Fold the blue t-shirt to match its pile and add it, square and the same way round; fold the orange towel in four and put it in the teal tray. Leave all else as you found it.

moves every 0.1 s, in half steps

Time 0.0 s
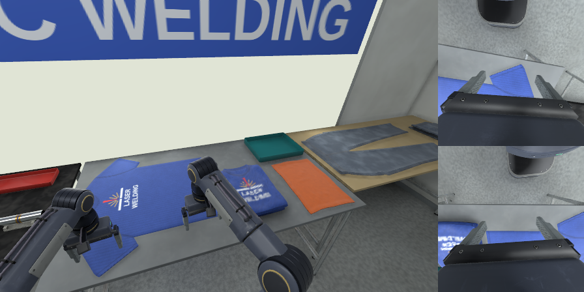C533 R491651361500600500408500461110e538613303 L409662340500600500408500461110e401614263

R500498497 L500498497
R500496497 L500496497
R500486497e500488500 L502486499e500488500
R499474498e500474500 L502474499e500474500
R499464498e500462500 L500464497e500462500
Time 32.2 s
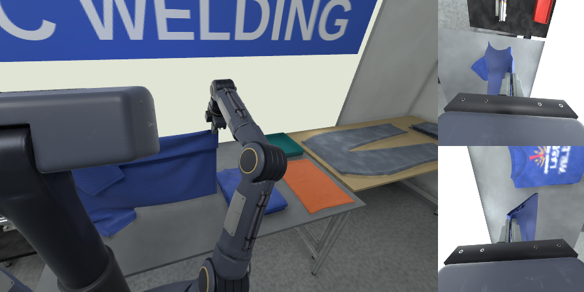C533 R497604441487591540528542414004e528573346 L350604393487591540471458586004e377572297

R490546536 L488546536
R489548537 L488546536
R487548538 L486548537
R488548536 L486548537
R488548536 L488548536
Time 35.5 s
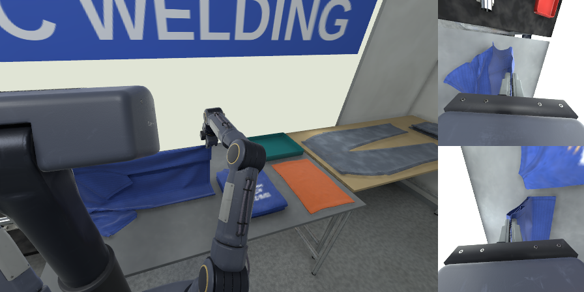C533 R489640465487590541528543414004e522584367 L342640417486590541472457586004e370583317

R508522475504500502500 L507520477504500502500
R510526471 L507526471504500502500
R511530466506500501500 L510530464504500502500
R513534462506500501500 L513536462504500502500
R513536459505500503500 L513536459504500502500
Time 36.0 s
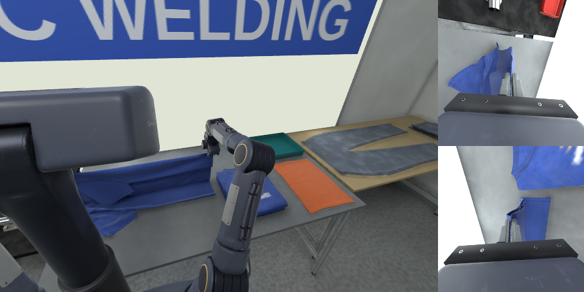C533 R491647459486589544528546415004e526580360 L344646411485589544472454584004e370579309

R513536459505500503500 L513536459506500501500
R511536460504500502500 L511536460506500501500
R511536460506500501500 L511538460507500502500
R513538459506500501500 L514538460
R514536460504500502500 L514536460504500502500
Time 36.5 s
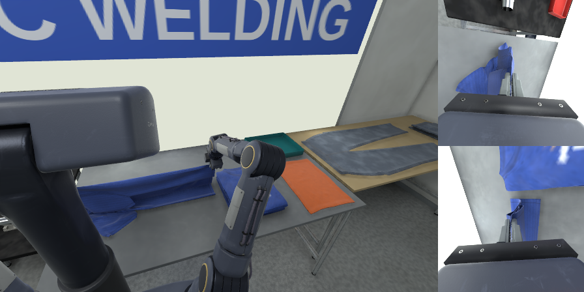C533 R495658448485586548527550418004e530576352 L348657400484586548473449582004e372576301

R514538460504500502500 L513538459504500502500
R513536462507500502500 L511538460507500502500
R513536459 L511538460
R513536459504500502500 L511536460504500502500
R513538459504500502500 L513538459505502503500
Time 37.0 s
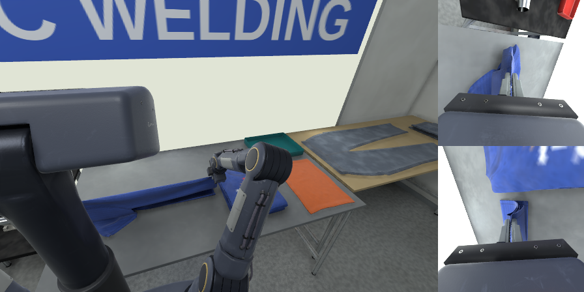C533 R498668438483584551526554420004e532574347 L351668390483584552474446580004e373574296

R514538460507500502500 L513540459507500502500
R514538460507500502500 L511538460506500501500
R513536462 L513536462504500502500
R511534463504500502500 L514534463504500502500
R511532466506500501500 L514532466504500502500
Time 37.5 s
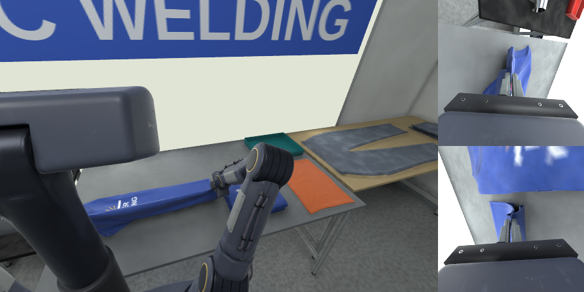C533 R502678428482581555525558422004e532573345 L354678380482581556475441577004e377572296

R511532466506500501500 L511532466504500502500
R509528467504500502500 L510530468504500502500
R510524471 L507524471504500502500e534498536
R508518478503500500500 L502518478e516502523
R505512483503500500500 L501512482503500500500e509502518
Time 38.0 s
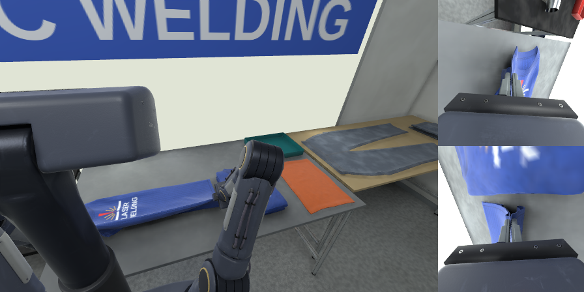C533 R504685420481579558525561424004e526572346 L357685373481579558476439575004e387570306

R504508489 L501508489e508502514
R503504495 L499504493e505502509
Le501502504
L500498497
hold
